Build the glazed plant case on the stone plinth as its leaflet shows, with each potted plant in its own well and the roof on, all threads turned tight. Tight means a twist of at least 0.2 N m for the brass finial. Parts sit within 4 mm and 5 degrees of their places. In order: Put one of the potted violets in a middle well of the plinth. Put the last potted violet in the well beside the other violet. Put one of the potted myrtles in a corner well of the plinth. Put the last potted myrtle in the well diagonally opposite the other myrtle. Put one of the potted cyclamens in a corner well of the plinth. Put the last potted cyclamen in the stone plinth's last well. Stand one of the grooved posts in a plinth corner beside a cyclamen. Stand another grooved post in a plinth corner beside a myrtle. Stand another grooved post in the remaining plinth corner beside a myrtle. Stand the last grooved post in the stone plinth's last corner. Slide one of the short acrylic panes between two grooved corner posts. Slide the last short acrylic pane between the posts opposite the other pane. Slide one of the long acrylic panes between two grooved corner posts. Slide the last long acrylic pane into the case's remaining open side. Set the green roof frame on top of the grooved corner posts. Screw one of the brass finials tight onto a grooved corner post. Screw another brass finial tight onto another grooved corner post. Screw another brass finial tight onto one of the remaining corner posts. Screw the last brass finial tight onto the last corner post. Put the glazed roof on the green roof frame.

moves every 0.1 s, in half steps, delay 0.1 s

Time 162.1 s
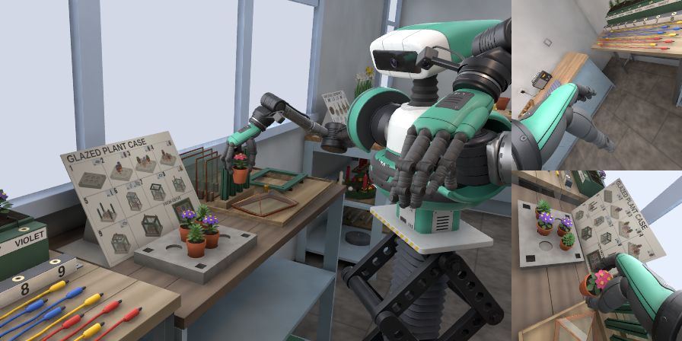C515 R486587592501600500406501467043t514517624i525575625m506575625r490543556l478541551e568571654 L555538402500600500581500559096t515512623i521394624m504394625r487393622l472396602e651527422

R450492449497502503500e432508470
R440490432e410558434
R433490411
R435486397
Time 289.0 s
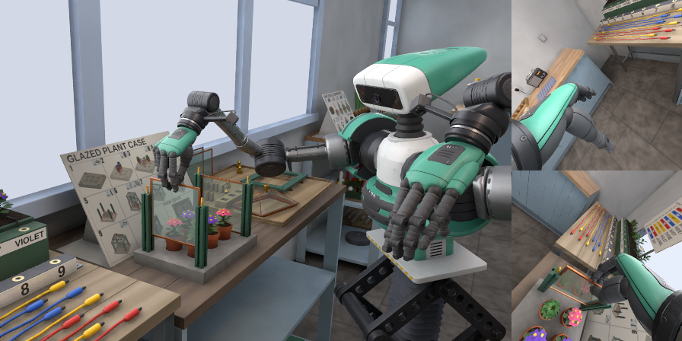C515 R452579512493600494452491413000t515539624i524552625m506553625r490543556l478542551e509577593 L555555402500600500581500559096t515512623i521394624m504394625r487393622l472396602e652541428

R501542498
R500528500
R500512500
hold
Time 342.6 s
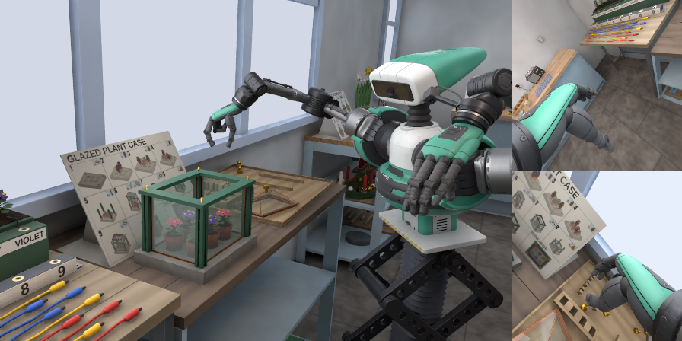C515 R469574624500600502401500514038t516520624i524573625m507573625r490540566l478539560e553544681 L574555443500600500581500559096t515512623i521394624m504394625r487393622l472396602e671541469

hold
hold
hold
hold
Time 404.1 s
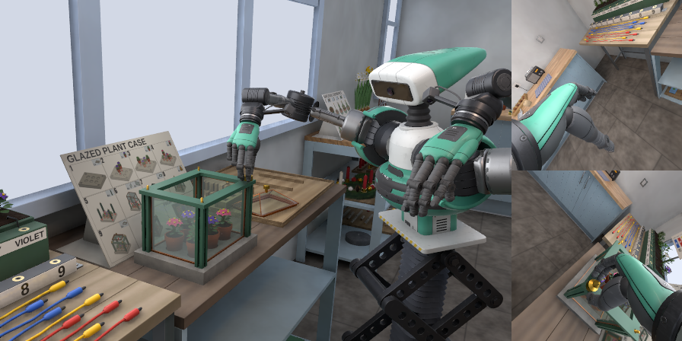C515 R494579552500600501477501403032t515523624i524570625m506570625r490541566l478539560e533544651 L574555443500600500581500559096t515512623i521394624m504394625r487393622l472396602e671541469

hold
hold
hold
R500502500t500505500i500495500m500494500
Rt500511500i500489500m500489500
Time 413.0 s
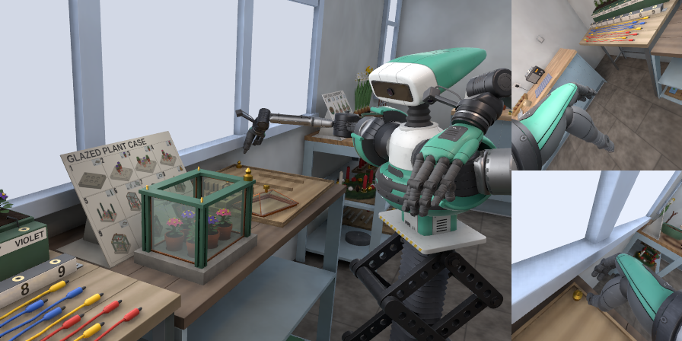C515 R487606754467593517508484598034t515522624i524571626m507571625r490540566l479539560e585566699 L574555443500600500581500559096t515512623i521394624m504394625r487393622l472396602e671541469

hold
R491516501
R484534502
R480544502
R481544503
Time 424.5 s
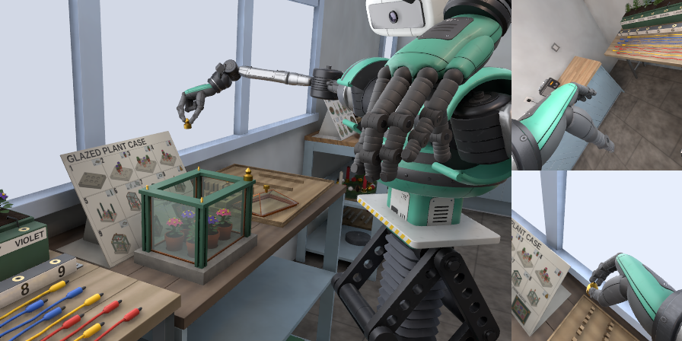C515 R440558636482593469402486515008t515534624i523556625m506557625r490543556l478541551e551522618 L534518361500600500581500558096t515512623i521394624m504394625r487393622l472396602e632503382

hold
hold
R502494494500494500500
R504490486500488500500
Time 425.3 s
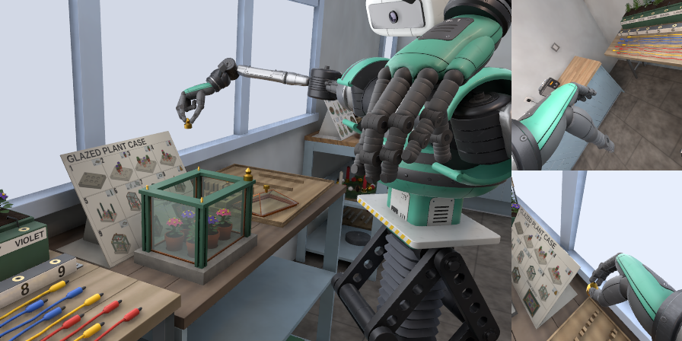C515 R441557631487593466401486498008t514534624i523556625m506557625r490543556l478541551e549522618 L534518361500600500581500558096t515512623i521394624m504394625r487393622l472396602e632503382

R509504458500458500500
R510504456498458499500
R510504456498460499500
R510504456500460500500
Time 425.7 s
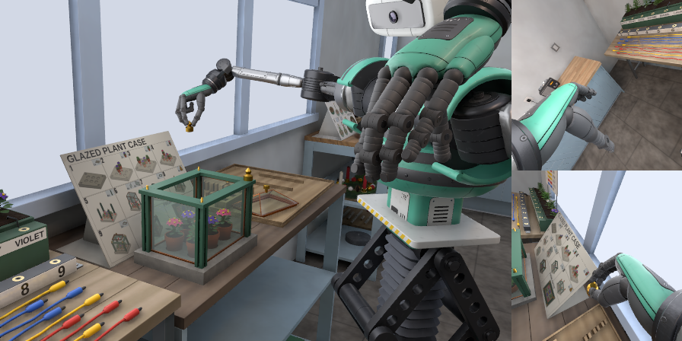C515 R444558623497593463406486470008t514534624i523556625m506557625r490543556l478541551e544523616 L534518361500600500581500558096t515512623i521394624m504394625r487393622l472396602e632503382

R511504459501460498500
R511502459501458498500
R510504456498458499500
R510504456500460500500
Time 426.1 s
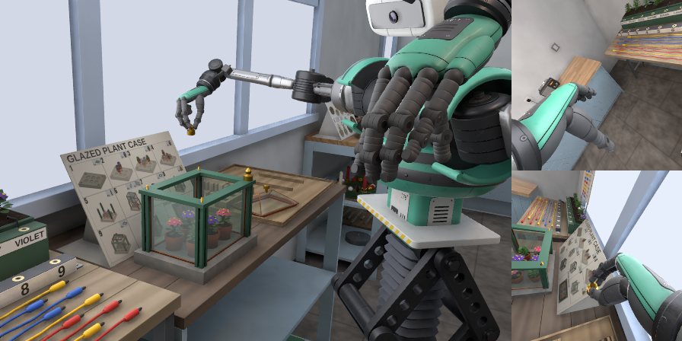C515 R446559614508593465418486445008t514534624i523556625m506557625r490543556l478541551e537524613 L534518361500600500581500558096t515512623i521394624m504394625r487393622l472396602e632503382

R510504456500460500500
R510502456501460498500
R510504454499458497500
R510504454498458499500
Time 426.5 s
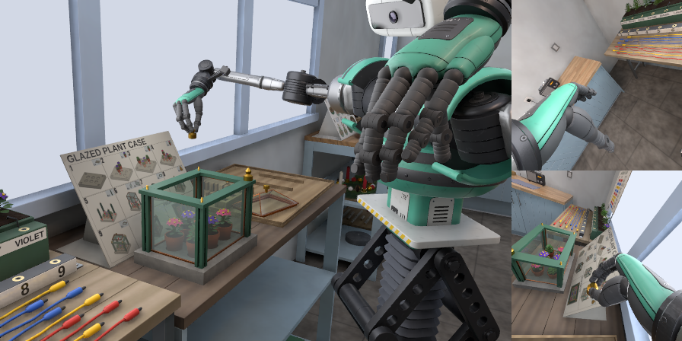C515 R448560606518593468436486424008t514534624i523556625m506557625r490543556l478541551e529525609 L534518361500600500581500558096t515512623i521394624m504394625r487393622l472396602e632503382

R510504456500458500500
R510504456500460500500
R510504454501460498500
R512504455501460498500
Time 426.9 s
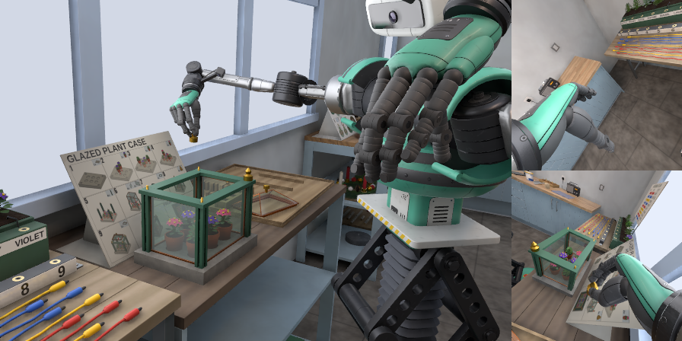C515 R451561597526593474460486409008t514534624i523556625m506557625r490543556l478541551e522526603 L534518361500600500581500558096t515512623i521394624m504394625r487393622l472396602e632503382

R510504454500458500500
R510504456500460500500e475496472
R510504454498460499500e477492473
R512504455501460498500e480484476
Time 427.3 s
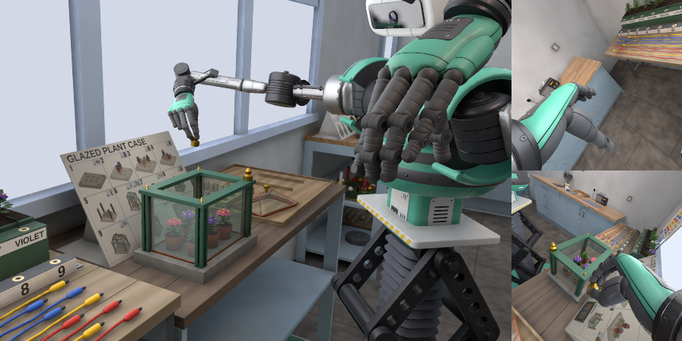C515 R453562588532593483487486402008t514534624i523556625m506557625r490543556l478541551e516526598 L534518361500600500581500558096t515512623i521394624m504394625r487393622l472396602e632503382

R511504453501458498500e481472473
R511504453500458500500e478460474
R510504454498460499500e478460469
R511504457498462499500e480462470
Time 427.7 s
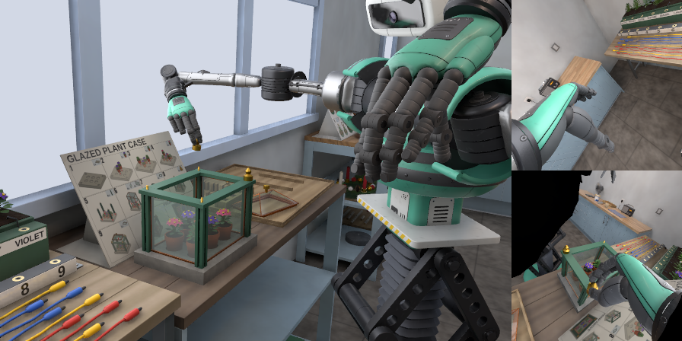C515 R455563579536593493516486402008t514534624i523556625m506557625r490543556l478541551e512521593 L534518361500600500581500558096t515512623i521394624m504394625r487393622l472396602e632503382

R512504462501464498500e483466469 Le502500501
R511502468501470498500e484470470
R507504477501478498500e490484476
R504502486500488500500e493488486
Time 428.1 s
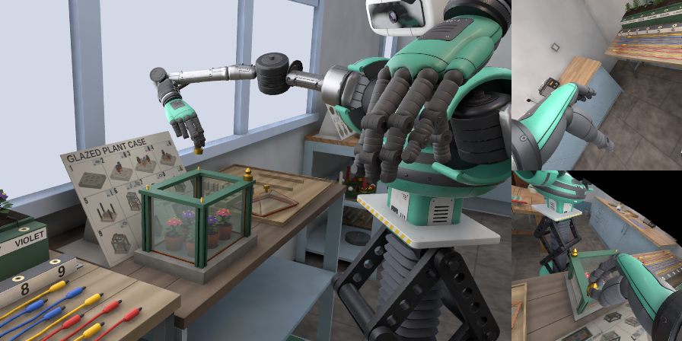C515 R457564572538593501538486409008t514534624i523556625m506557625r490543556l478541551e508514587 L534518361500600500581500558096t515512623i521394624m504394625r487393622l472396602e632502382

R502502494500494500500
hold
hold
hold
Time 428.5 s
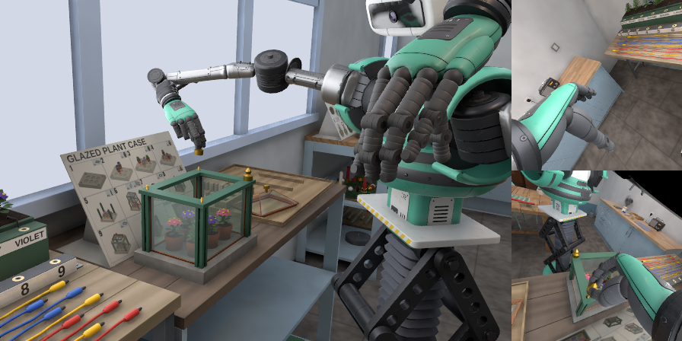C515 R458564571537593503542486410008t514534624i523556625m506557625r490543556l478541551e507512585 L534518361500600500581500558096t515512623i521394624m504394625r487393622l472396602e632502382

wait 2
R500504500
R501508498
R501512498
R503512499
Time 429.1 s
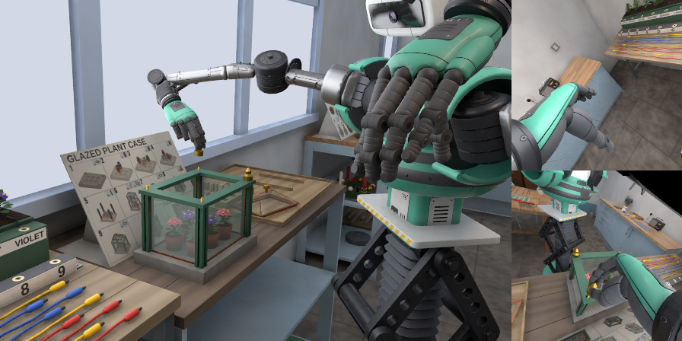C515 R458565571537593503542486410008t514534624i523556625m506557625r490543556l478541551e507513585 L534518361500600500581500558096t515512623i521394624m504394625r487393622l472396602e632502382

R502512501
R500510500e500512504
R500510500
R500510500
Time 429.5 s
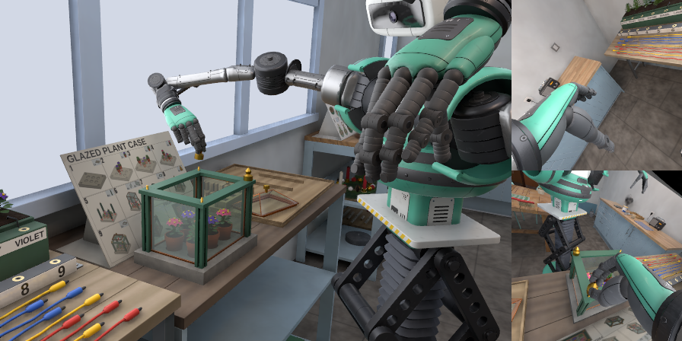C515 R458568571537593503542486410008t514534624i523556625m506557625r490543556l478541551e507514585 L534518361500600500581500558096t515512623i521394624m504394625r487393622l472396602e632502382

R501512498
R501512498
R501512498
R500510500
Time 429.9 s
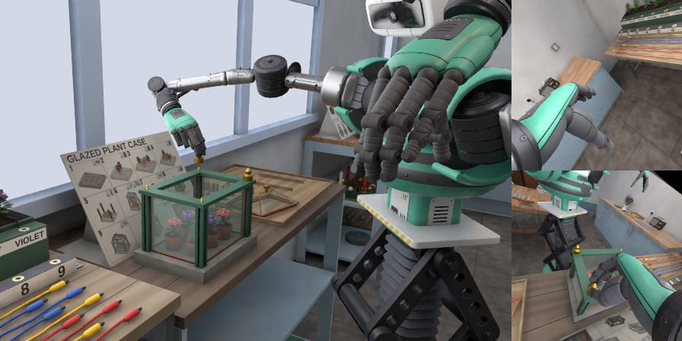C515 R458570571537593503542486410008t514534624i523556625m506557625r490543556l478541551e507516585 L534518361500600500581500558096t515512623i521394624m504394625r487393622l472396602e632503382

R500510500t500508498e501514503
R500512500
R502512501
R500512500
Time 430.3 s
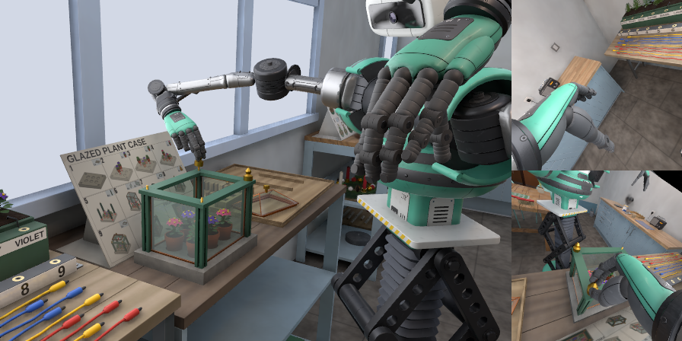C515 R458573571537593503542486410008t514534624i523556625m506557625r490543556l478541551e507518586 L534518361500600500581500558096t515512623i521394624m504394625r487393622l472396602e632503382

R500498500
hold
hold
hold
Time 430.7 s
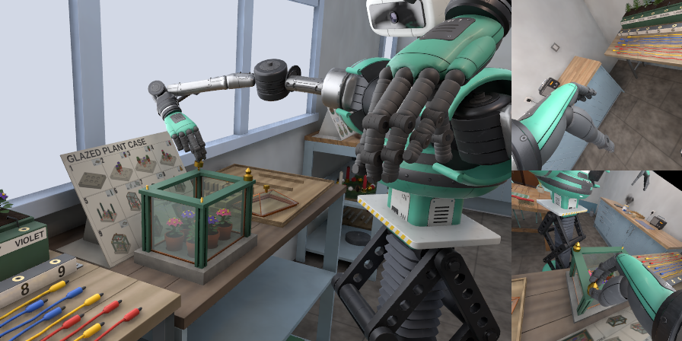C515 R458573571537593503542486410008t513534624i524556625m506557624r490543556l478541551e507518586 L534518361500600500581500558096t515512623i521394624m504394625r487393622l472396602e632503382

hold
hold
Rt502506498
R501498503i499496498
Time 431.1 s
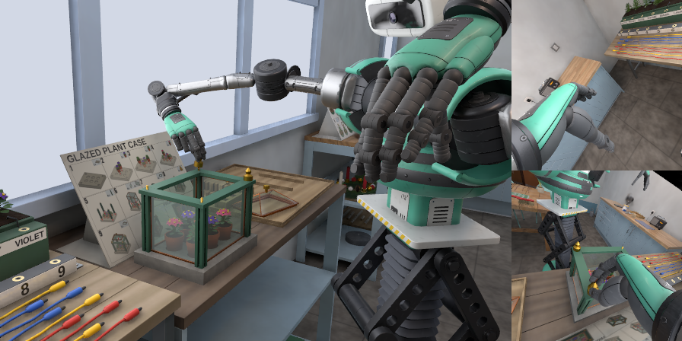C515 R458573571537593503542486410008t513534624i524556625m506557625r490543556l478541551e507518586 L534518361500600500581500558096t515512623i521394624m504394625r487393622l472396602e632503382

R502498505
R503502503t502508498i499495498
R502506501t502510497i499494498m500496498e500512504
R502510501t502512496i498493498
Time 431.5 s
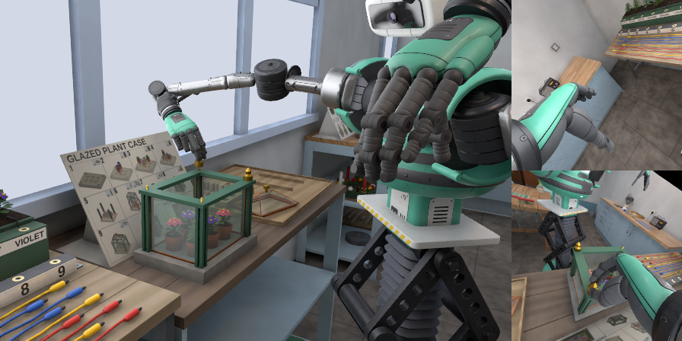C515 R458573571537593503542486410008t514534624i524556625m506557624r490543556l478541551e508518587 L534518361500600500581500558096t515512623i521394624m504394625r487393622l472396602e632503382

R500498500m500496498
Ri498492497
hold
hold
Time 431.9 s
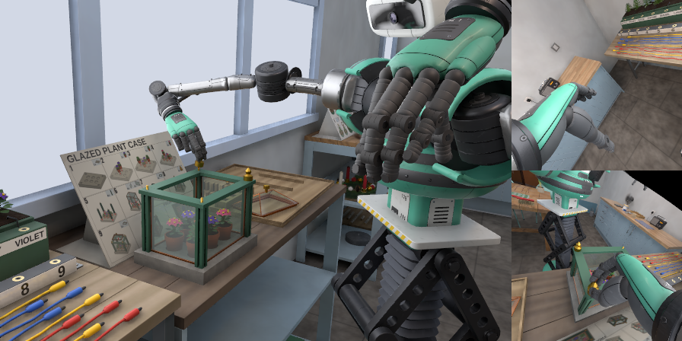C515 R459573571537593503542486410007t514534624i523557625m506557624r490543556l478541551e508520587 L534518361500600500581500558096t515512623i521394624m504394625r487393622l472396602e632503382

hold
hold
Rt502512496
R501498498
hold
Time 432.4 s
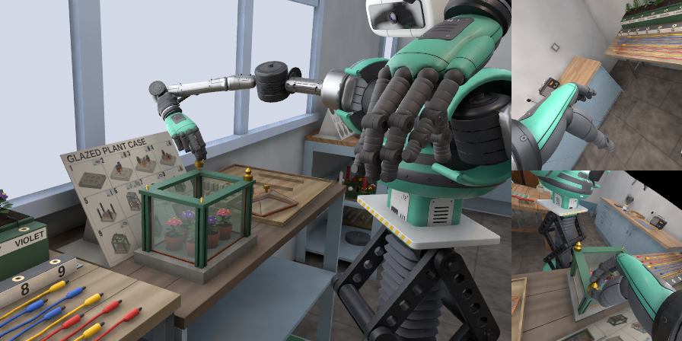C515 R459573571537593503542486410007t514534624i523556625m506557624r490543556l478541551e508520587 L534518361500600500581500558096t515512623i521394624m504394625r487393622l472396602e632503382

R501500498
R501506498
R501510498
R500498500
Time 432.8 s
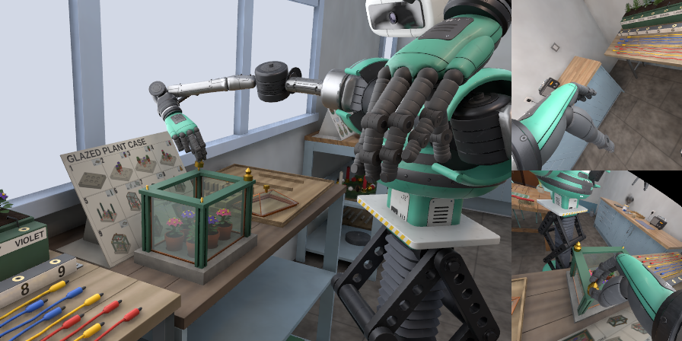C515 R459573571537593503542486410007t514534624i523556625m506556624r490543556l478541551e508520587 L534518361500600500581500558096t515512623i521394624m504394625r487393622l472396602e632503382

Rt502514496
hold
hold
hold
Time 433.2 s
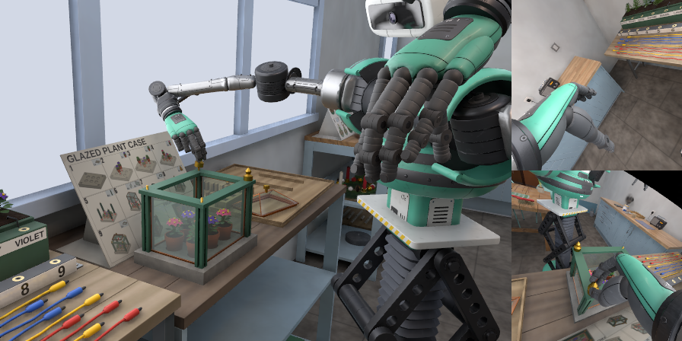C515 R459573571537593503542486410007t514535624i523556625m506557624r490543556l478541551e508520587 L534518361500600500581500558096t515512623i521394624m504394625r487393622l472396602e632503382

hold
Rt503512496
R498496504
R498494506t503511497m500496499
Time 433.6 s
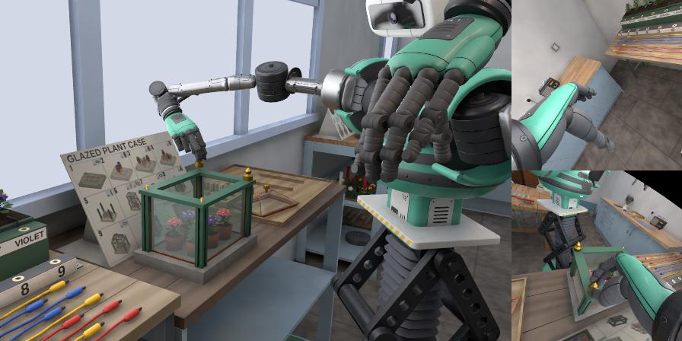C515 R459573571537593503542486410007t514535624i523556625m506557624r490543556l478541551e508520587 L534518361500600500581500558096t515512623i521394624m504394625r487393622l472396602e632503382

R498500506i499493498
R501506503m500497499
R502510501t502509497
R500498500t501508497i498494497m500498499
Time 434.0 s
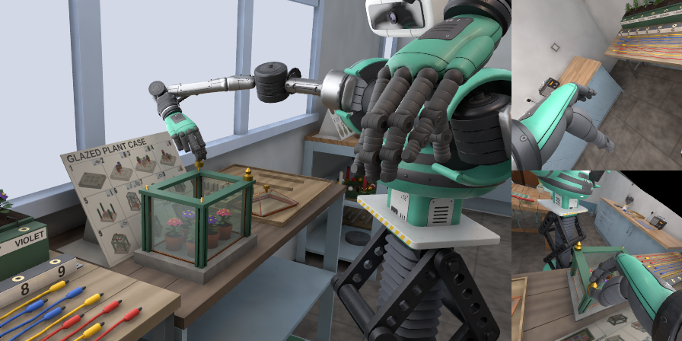C515 R458573572537593503542486410007t515534624i524557625m506556624r490543556l478541551e508520587 L534518361500600500581500558096t515512623i521394624m504394625r487393622l472396602e632503382

Rt501507498i498494498m500499500
hold
Ri499495498
hold
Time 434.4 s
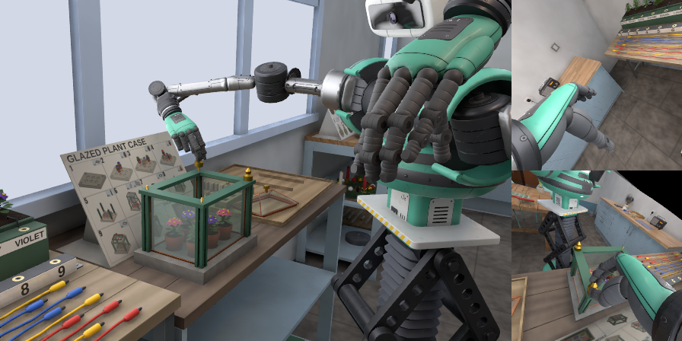C515 R458573572537593503542486410008t514534624i523557625m506557625r490543556l478541551e508520587 L534518361500600500581500558096t515512623i521394624m504394625r487393622l472396602e632503382

hold
Rt502509497i499494498m500497499
R503498499t502510497i499493498
R505496498
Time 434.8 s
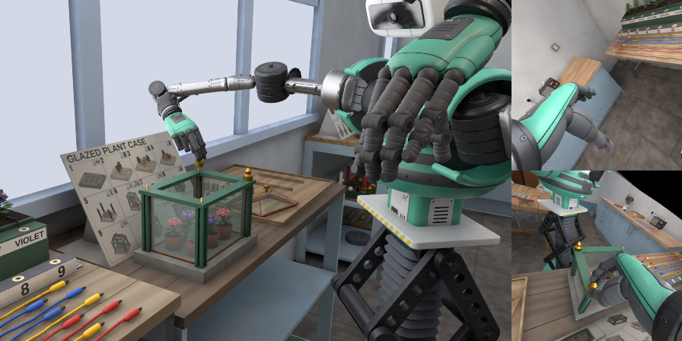C515 R458573572537593503542486410008t515534624i524557625m506557625r490543556l478541551e508520587 L534518361500600500581500558096t515512623i521394624m504394625r487393622l472396602e632503382

R504500500
R503506499
R500512500t501508498
R500498500t501507498i498494498m500498499
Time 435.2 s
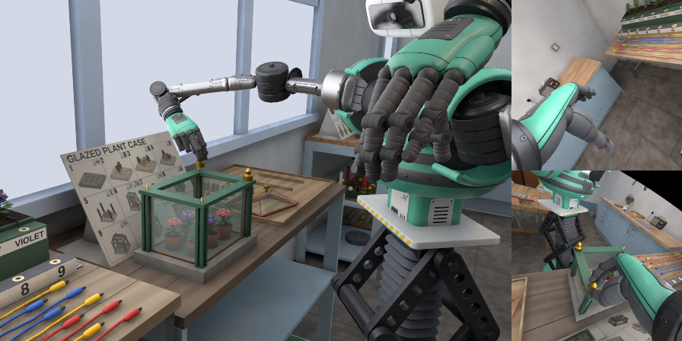C515 R459573571537593503542486410007t515534624i524556625m506557625r490543556l478541551e508520588 L534518361500600500581500558096t515512623i521394624m504394625r487393622l472396602e632503382

hold
Rt501508498i498495498
hold
R500500500
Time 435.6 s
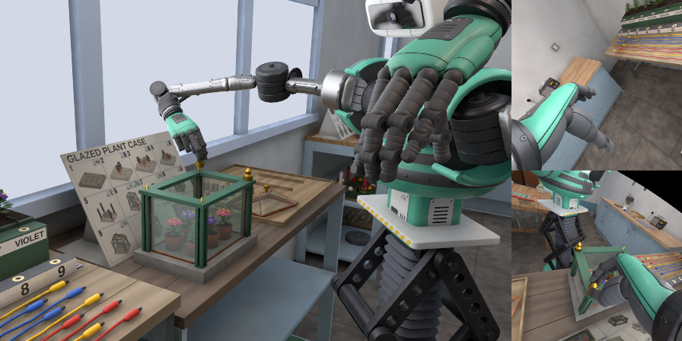C515 R459573572537593503542486410008t514534624i523557625m506557624r490543556l478541551e508520588 L534518361500600500581500558096t515512623i521394624m504394625r487393622l472396602e632503382

hold
hold
R498498499
R494494500
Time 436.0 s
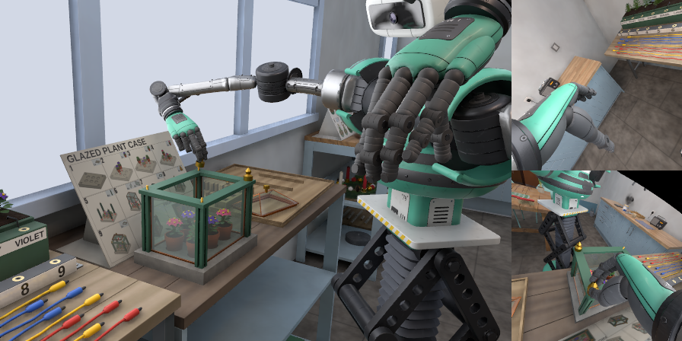C515 R459573572537593503542486410008t514534624i523557625m506557624r490543556l478541551e508520588 L534518361500600500581500558096t515512623i521394624m504394625r487393622l472396602e632503382

R492496499
R496504498500498500500
R499510497
R500512500
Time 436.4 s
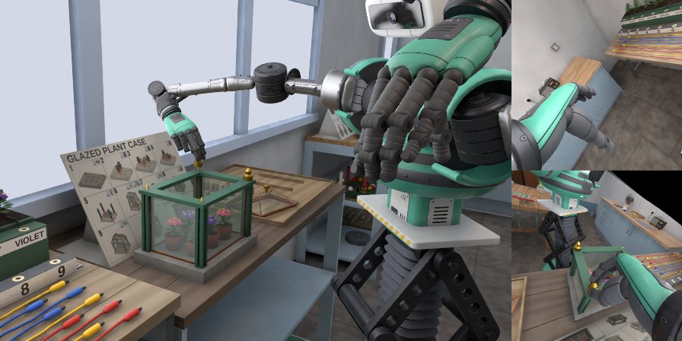C515 R458573571537593503542486410008t514534624i523557625m506557624r490543556l478541551e507520586 L534518361500600500581500558096t515512623i521394624m504394625r487393622l472396602e632503382

R500498500
hold
hold
hold
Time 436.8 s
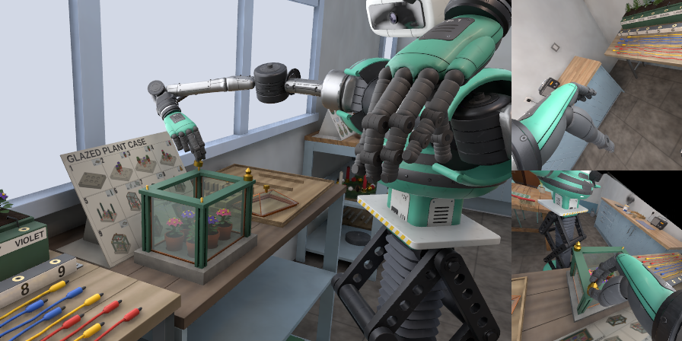C515 R458573571537593503542486410008t514534624i523557625m506557624r490543556l478541551e507520586 L534518361500600500581500558096t515512623i521394624m504394625r487393622l472396602e632503382

hold
hold
R502480501e501488503
R500460500e501466498
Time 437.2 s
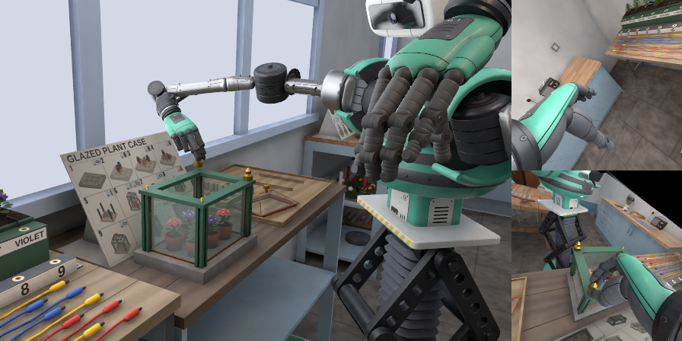C515 R458573571537593503542486410008t514534624i523557625m506557624r490543556l478541551e507520586 L534518361500600500581500558096t515512623i521394624m504394625r487393622l472396602e632503382

R500442500e501444492 Le502500501
R502436501500502500500e500436485
R504454502e500456489
R504478502
